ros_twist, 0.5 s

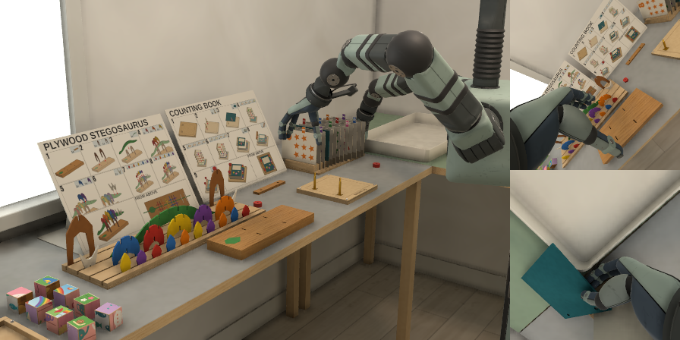R 486 -736 51, 78 -39 -48, -43 21 -88, 13, tips 13 26 104, 20 52 105, 5 52 105, -8 34 56. L 482 131 266, 1 0 -100, -91 41 -1, 81, tips 13 10 103, 18 -89 104, 3 -89 105, -11 -90 102. Base. Camera 145 1756 694, 26 -92 -30, -96 -27 0

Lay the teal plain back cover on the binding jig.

right_twist: {linear: {x: 0.001, y: -0.001, z: 0.003}, angular: {x: 0.00, y: 0.00, z: 0.00}}
right_gripper: {position: 0.000}
right_thumb: {thumb_x: -0.002, thumb_y: 0.014, thumb_z: 0.000}
right_index: {index_x: 0.000, index_y: -0.016, index_z: 0.000}
right_middle: {middle_x: 0.000, middle_y: -0.017, middle_z: 0.000}
right_ring: {ring_x: 0.000, ring_y: 0.000, ring_z: 0.000}
left_twist: {linear: {x: 0.000, y: 0.000, z: 0.000}, angular: {x: 0.00, y: 0.00, z: 0.00}}
left_gripper: {position: 0.081}
left_thumb: {thumb_x: 0.000, thumb_y: 0.000, thumb_z: 0.000}
left_index: {index_x: 0.000, index_y: 0.000, index_z: 0.000}
left_middle: {middle_x: 0.000, middle_y: 0.000, middle_z: 0.000}
left_ring: {ring_x: 0.000, ring_y: 0.000, ring_z: 0.000}
cmd_vel: {linear: {x: 0.000, y: 0.000}, angular: {z: 0.000}}
